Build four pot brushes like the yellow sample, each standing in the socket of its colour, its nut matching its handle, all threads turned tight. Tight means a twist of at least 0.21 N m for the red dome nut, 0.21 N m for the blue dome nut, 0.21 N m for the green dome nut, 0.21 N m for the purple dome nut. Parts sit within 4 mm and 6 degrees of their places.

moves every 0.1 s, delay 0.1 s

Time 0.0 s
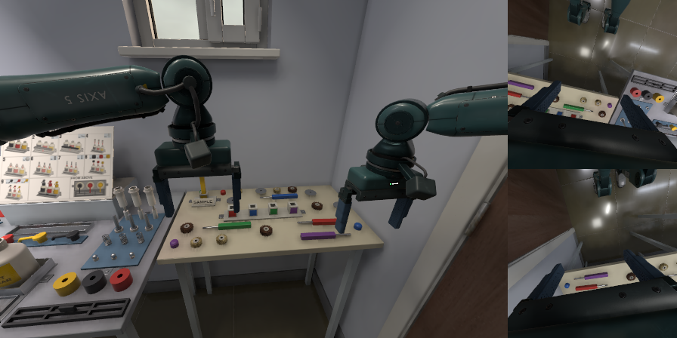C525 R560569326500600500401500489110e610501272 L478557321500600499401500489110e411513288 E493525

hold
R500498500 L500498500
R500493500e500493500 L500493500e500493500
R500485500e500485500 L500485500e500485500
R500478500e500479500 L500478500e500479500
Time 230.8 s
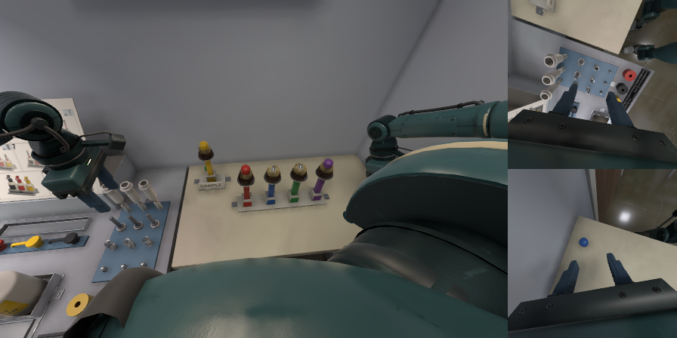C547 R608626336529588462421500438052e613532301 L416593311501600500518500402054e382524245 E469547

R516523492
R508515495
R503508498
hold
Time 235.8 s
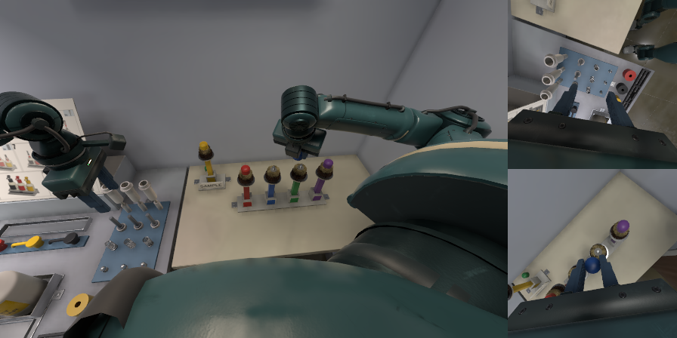C547 R529590348522588542590499456026e593555321 L416593311500600500518500402054e382524245 E469547

R466516505500491501500e478500514
R480524503500496501500e489505506
R491525502e495507501
R497518501500499500500
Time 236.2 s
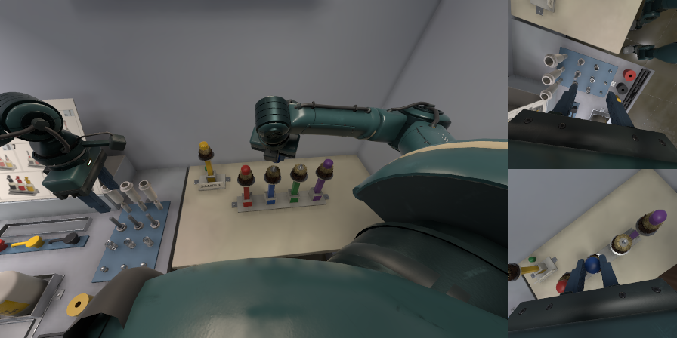C547 R517597350517588544594499467026e582557328 L416594311500600500518500402054e382524245 E469547

R499509500
hold
hold
hold
R501502500
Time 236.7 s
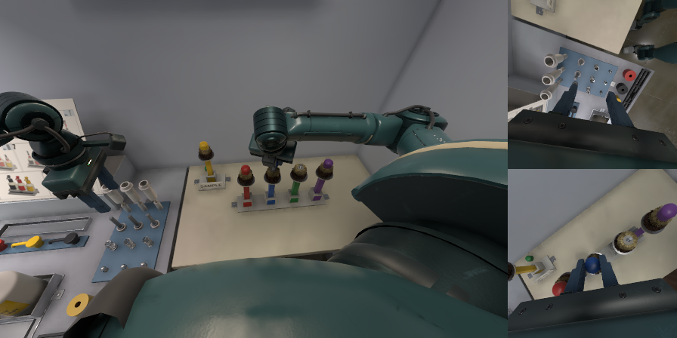C547 R516601350517588545595499467026e582558328 L416594311501600500518500402054e382524245 E469547

R500504500
R500505500
R500506500
R500507500
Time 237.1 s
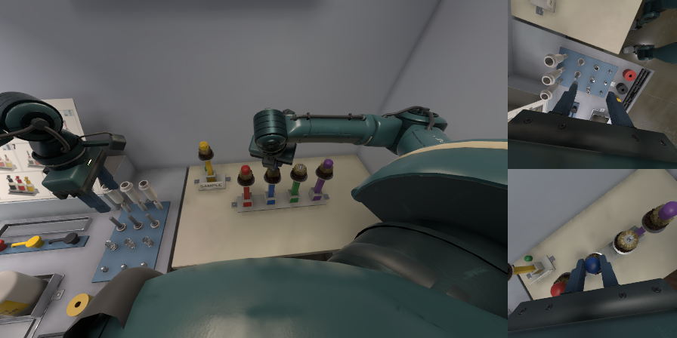C547 R516603350517588545595499467026e582559328 L416594311501600500518500402054e382524245 E469547

R500507500
R500505500
hold
hold
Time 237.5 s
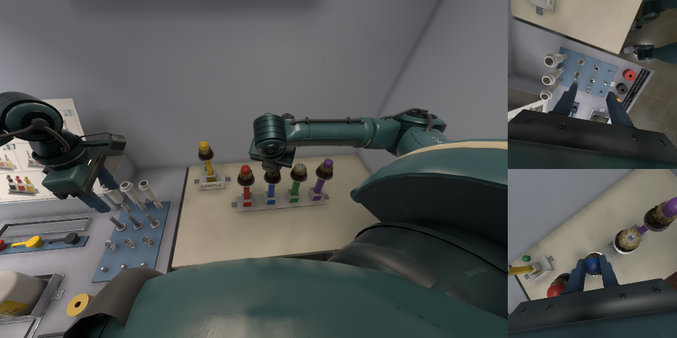C547 R516605350517588545595499467026e582560327 L416594311501600500518500402054e382524245 E469547

hold
R500501500
R500502500501500500511
R500502500
R500501500500500500500
hold
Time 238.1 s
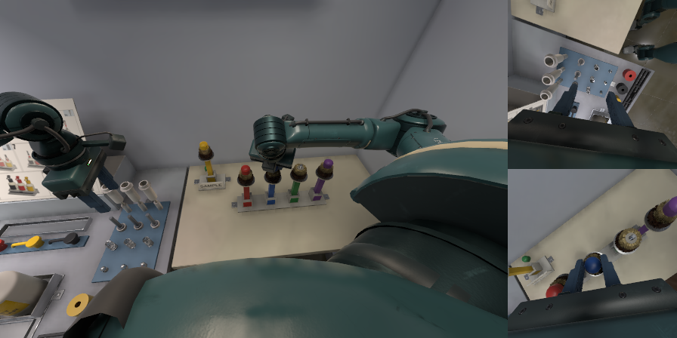C547 R516606350517587546594499467035e582560327 L416594311501600500518500402054e382524245 E469547

R500500500499500501500
R500501499493500502500
R500501498487500504500
R499501499485500505500
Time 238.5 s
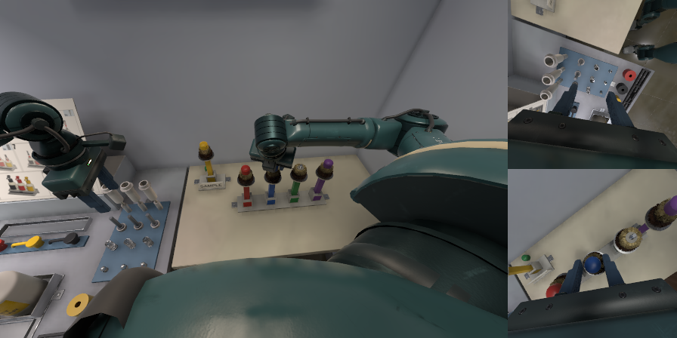C547 R516606350516590542595499467037e583559327 L416594311501600500518500402054e382524245 E469547

R499501499484500505500
R499501498484500505500
R499501498484501506500
R500501498484501506500
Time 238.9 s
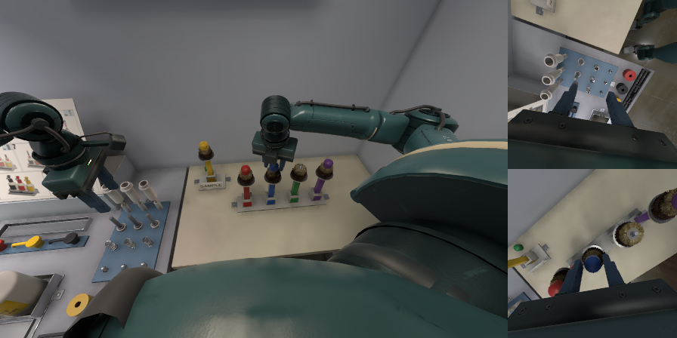C547 R516606349508598520595498468037e585557326 L416594311501600500518500402054e382524245 E469547

R500501499485500505500
R500500499491500503500
hold
R500500500
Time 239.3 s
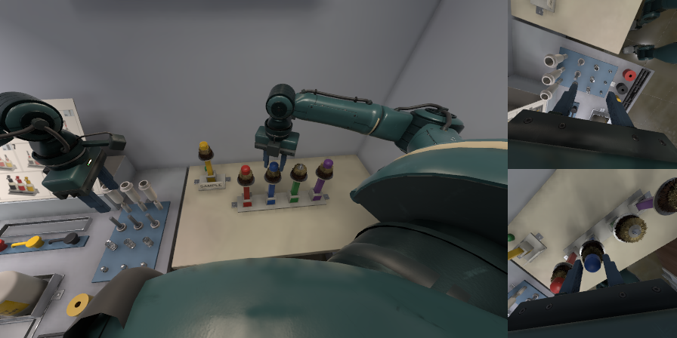C547 R516607349501600500594499467037e587557326 L416594311501600500518500402054e382524245 E469547

hold
R500500500500498500500
R500500500500489500500
R500500500500478500500
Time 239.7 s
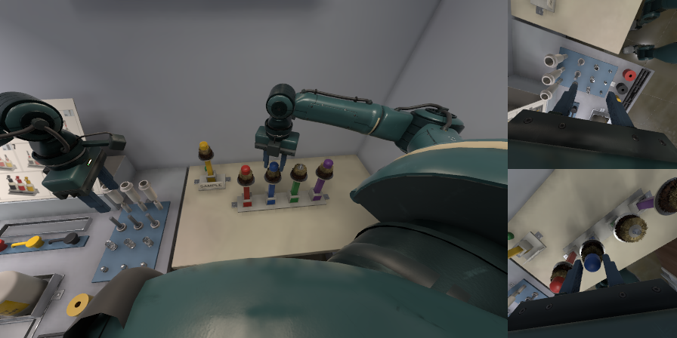C547 R516607349501600500595499470037e587557326 L416594311501600500518500402054e382524245 E469547

R500500500500466500500
R500500500500457500500
R500500500500453500500
R500500500500452500500
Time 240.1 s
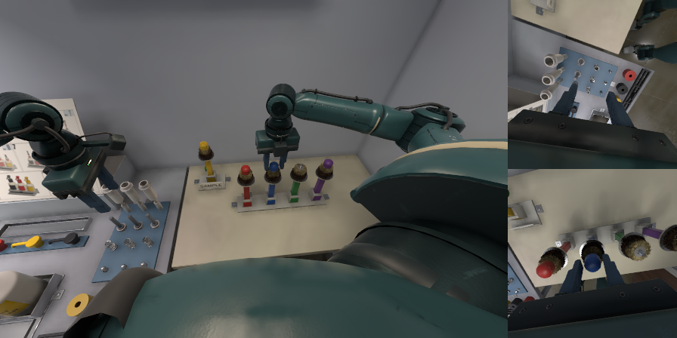C547 R516607349501600500597499522037e587556326 L416594311501600500518500402054e382524245 E469547

R500500500500452500500
R500500500500453500500
R500500500500461500500
R500500500500473500480
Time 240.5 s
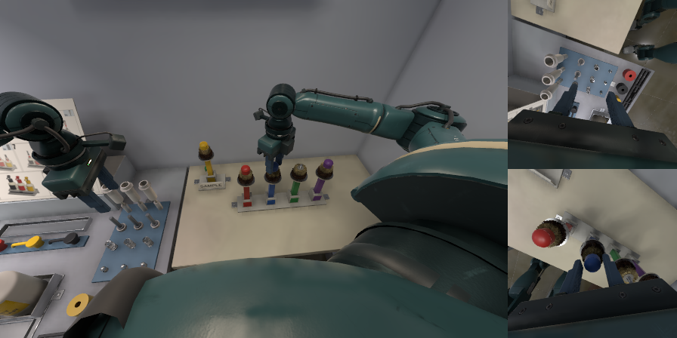C547 R516607349501600500561500579037e587556326 L416594311501600500518500402054e382524245 E469547

R500500500500498500500
R500500500500522500500
R500500500500543500500e500500500
R500500500500555500500
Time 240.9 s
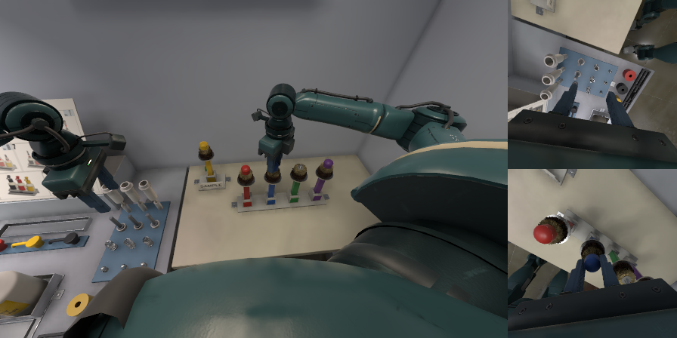C547 R516607349501600500567500574027e587556326 L416594311501600500518500402054e382524245 E469547

R500500500500560500500
R500500500500561500500
R500500500500561500500
R500500500500561500500e500500500
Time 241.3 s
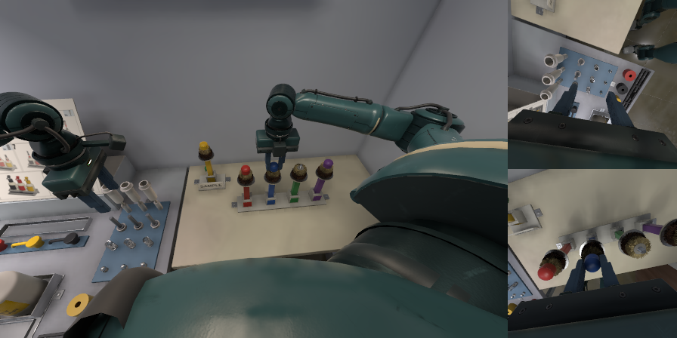C547 R516607349501600500600499496027e587557326 L416594311501600500518500402054e382524245 E469547

R500500500500561500500
R500500500500561500500
R500500500500561500500
R500500500500561500500
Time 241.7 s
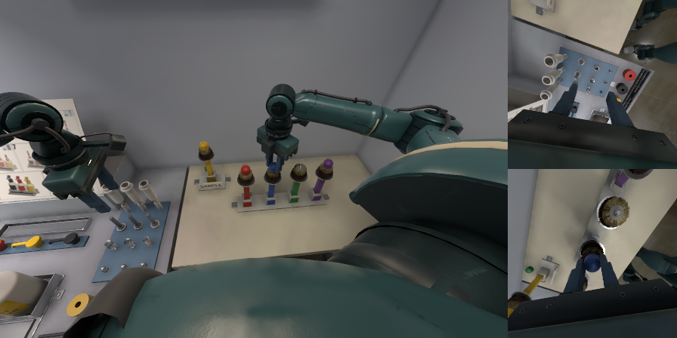C547 R516607349501600499559499419027e586558325 L416594311501600500518500402054e382524245 E469547

R500500500500560500500
R500500501500561500500
R500500501501561500500
R500500500501560500500
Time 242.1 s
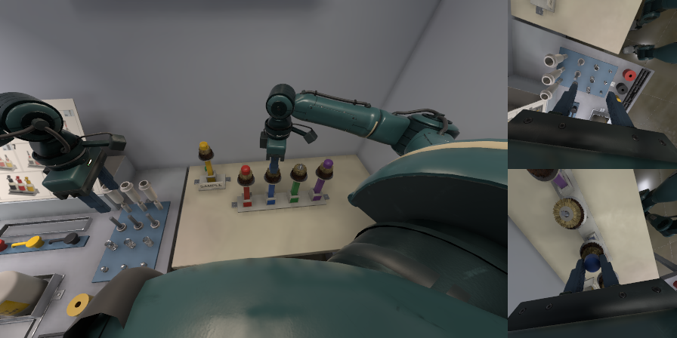C547 R516607349501600499474499403027e586560325 L416594311501600500518500402054e382524245 E469547

R500500500501561500500e500501500
R500500501501561500500
R500500501501561500500
R500500501501562500500
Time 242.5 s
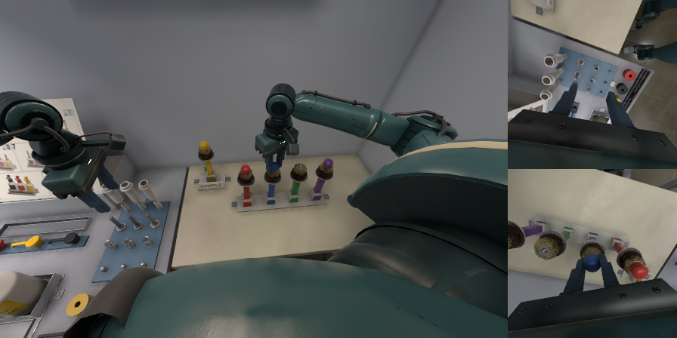C547 R516607349501600499409501459027e586560325 L416593311501600500518500402054e382524245 E469547

R500500500501562500500
R500500500500561501500
R500500500500561501500
R500500500500561500500
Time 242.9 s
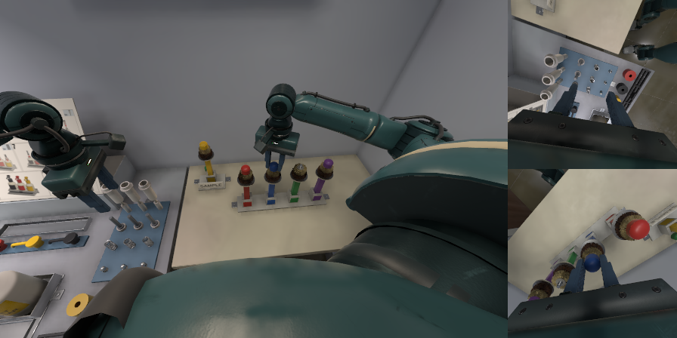C547 R516607349501600499411501546027e585563324 L416593311501600500518500402054e382524245 E469547

R499500500500561500500e499503499
R500500500501559500500
R500500501501550501500
R500500501501537501500
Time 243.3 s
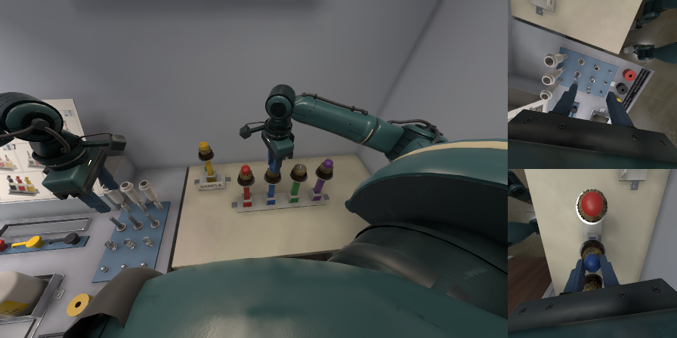C547 R516607348501600499477501597027e585565324 L416594311501600500518500402054e382524245 E469547

R500500501501521500500
hold
R500500500501501500500
hold
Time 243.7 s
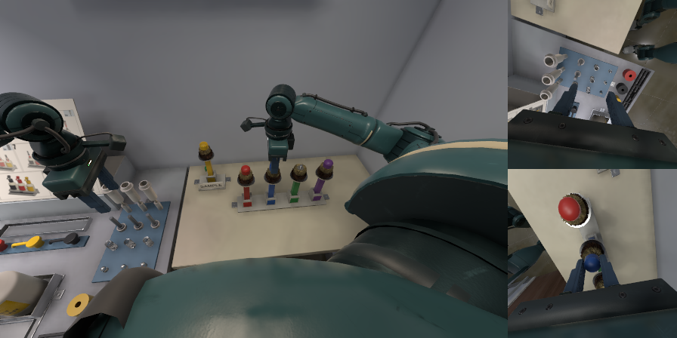C547 R516607349501600499503501600027e584566323 L416594311501600500518500402054e382524245 E469547

R500500501501498500510
R500500501500487500500
R500500500500472500500
R500500499500457500500
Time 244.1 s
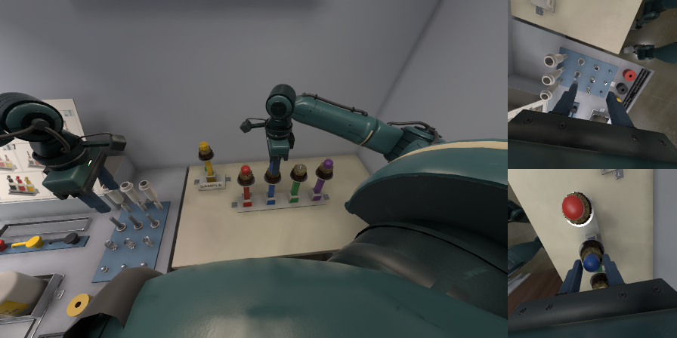C547 R516607349501600499490501599037e585566324 L416594311501600500518500402054e382524245 E469547

R500500499500446500500
R500500500500441500500
R500501500500440500500
R500500500500440500500
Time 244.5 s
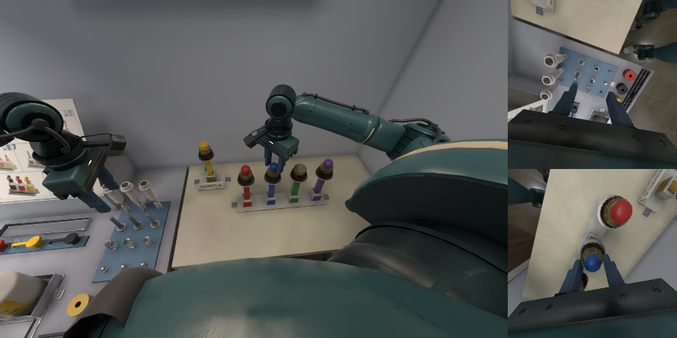C547 R516607349501600499422501563037e585564324 L416594311501600500518500402054e382524245 E469547

R500500500500440500500e502492502
R500500500500439500500
R500500500500439500500
R500500499500440499500
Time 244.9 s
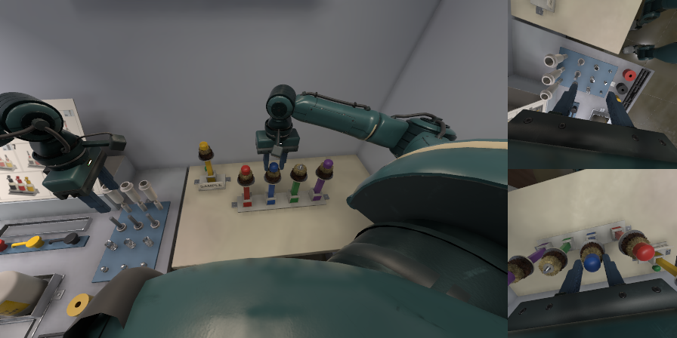C547 R516607349501600499402501479037e586561325 L416594311501600500518500402054e382524245 E469547

R500500500500440500500
R500500500500440500500
R500500500500440500500
R499500500500440500500
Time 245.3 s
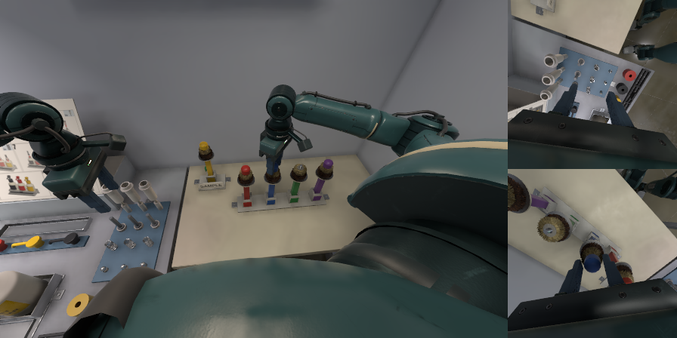C547 R516607348501600499454500411037e586560325 L416594311501600500518500402054e382524245 E469547

R500500500500440500500
R500500500500439500500
R500500500500439500500
R500500500501439500500e501495501
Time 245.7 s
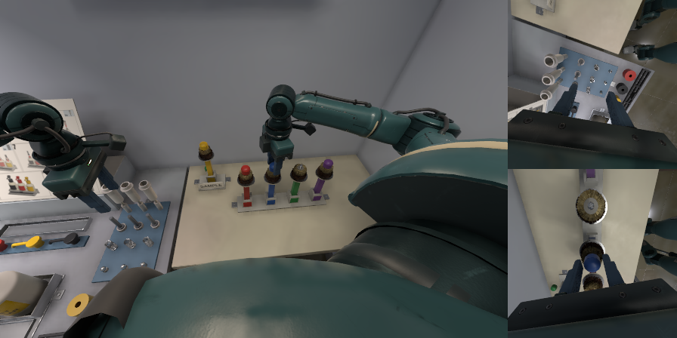C547 R516607348501600499540499409037e586559325 L416594311501600500518500402054e382524245 E469547

R500500500501440500500
R500500500500440500500
R500500500500440499500
R500500500500441499500
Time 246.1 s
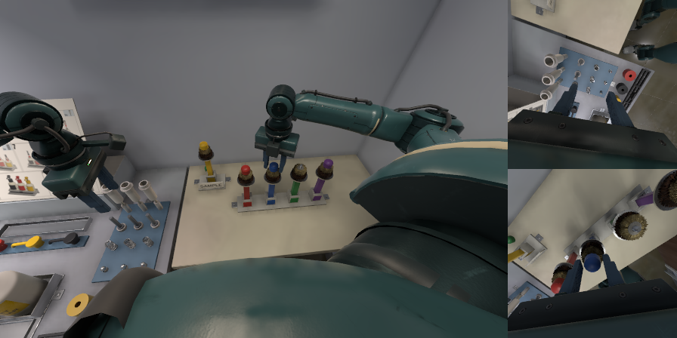C547 R516607348501600499596499474037e587557326 L416594311501600500518500402054e382524245 E469547

R500500500500440500500
R500500500500440500500
R500500500500441500500e501494501
R500500500500450500500
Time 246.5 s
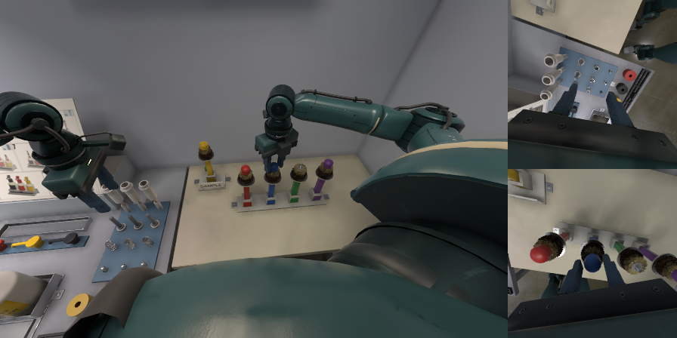C547 R516607348501600500582499557037e587556326 L416594311501600500518500402054e382524245 E469547

R500500500500465500480
R500500500500493500500
R500500500500521500500
R500500500500543500500
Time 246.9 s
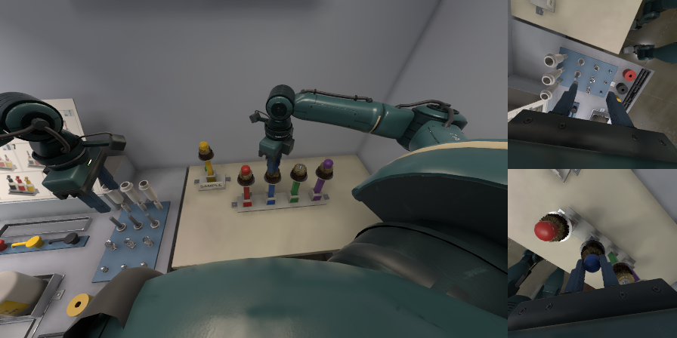C547 R516607349501600500560499580027e587555326 L416594311501600500518500402054e382524245 E469547

R500500500500554500500
R500500500500560501500
R500500500500561501500
R500500500500561500500
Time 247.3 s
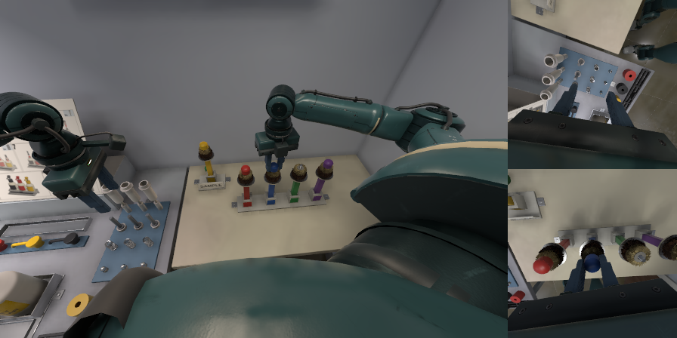C547 R516607348501600500599499514026e587556326 L416594311501600500518500402054e382524245 E469547

R499500500500562500500
R500500500500561500500e500500500
R500500500500560500500
R500500500500561501500
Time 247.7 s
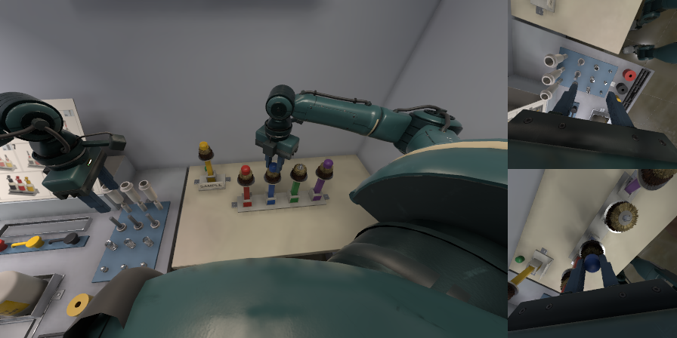C547 R516607348501600499573499431026e586558326 L416594311501600500518500402054e382524245 E469547

R500500500500561500500
R500500500500561500500
R500500500500561500500
R500500500501560500500
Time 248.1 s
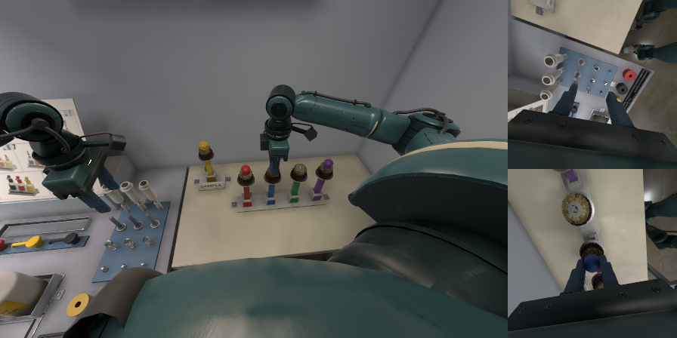C547 R516607348501600499491499400026e586559325 L416594311501600500518500402054e382524245 E469547

R500500500501560500500
R500500500500561500500e499502500
R500500501500561500500
R500500501501561500500
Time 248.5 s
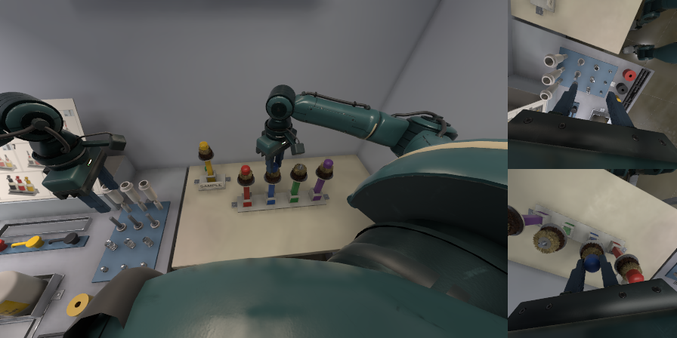C547 R516607348501600499417500444026e586561325 L416594311501600500518500402054e382524245 E469547

R500500500501562500500
R500500500501560500500
R500500500500560500500
R500500500500561500500e500502499
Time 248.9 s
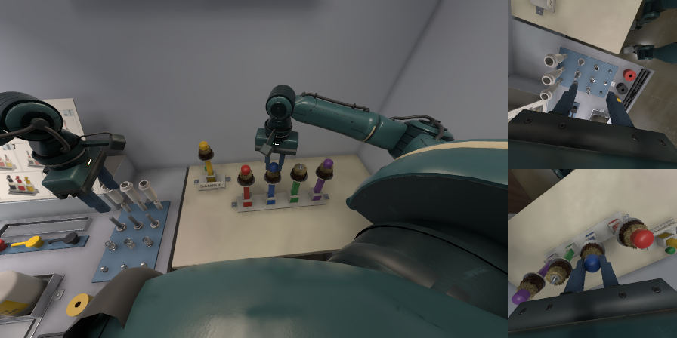C547 R516607348501600499404501529026e585563324 L416593311501600500518500402054e382524245 E469547

R500500500500561500500
R500500500500561500500
R500500500500559500500
R500500500501549500500
